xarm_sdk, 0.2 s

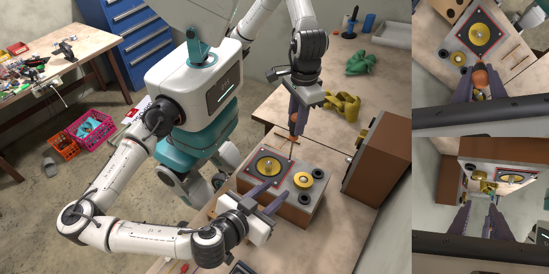R 419 -213 252, 16 91 -37, -98 18 0, 40. L 390 -11 293, 0 0 -100, -75 66 0, 29. Base. Camera 533 -577 853, -46 52 -72, 82 55 -12
right.set_servo_cartesian([418.6, -212.9, 252.0, 179.4, 68.1, -100.6])
right.set_gripper_position(268)
left.set_servo_cartesian([390.0, -10.6, 293.1, -179.9, -0.1, -131.4])
left.set_gripper_position(190)
base.move(0.0, 0.0, 0.0)

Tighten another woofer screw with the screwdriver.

right.set_servo_cartesian([418.8, -213.0, 251.8, 179.4, 68.1, -100.7])
left.set_servo_cartesian([390.4, -11.5, 285.1, -179.9, -0.1, -134.9])
left.set_gripper_position(102)
